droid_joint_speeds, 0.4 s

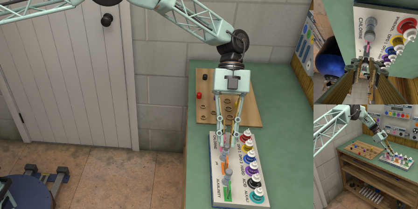R joints -14 75 50 -44 74 -55, 1046 26 104, 0 -70 -72, 100 0 0, 21. Torso joints 221. Camera 887 -667 821, -9 76 -64, 99 11 0

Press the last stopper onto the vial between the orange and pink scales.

[0.00, 0.04, -0.01, 0.00, -0.02, 0.02, 1.00, 0.000]
